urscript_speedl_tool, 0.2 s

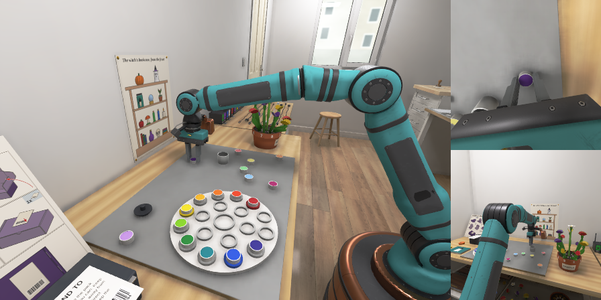R -119 384 749, 0 100 0, -93 0 36, 29. Camera 417, 1 42 91, 100 -2 0

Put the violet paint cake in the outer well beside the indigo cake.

speedl(in_tool([0.001, -0.002, 0.004, 0.02, -0.03, 0.03]), a=5)
rq_move(255)
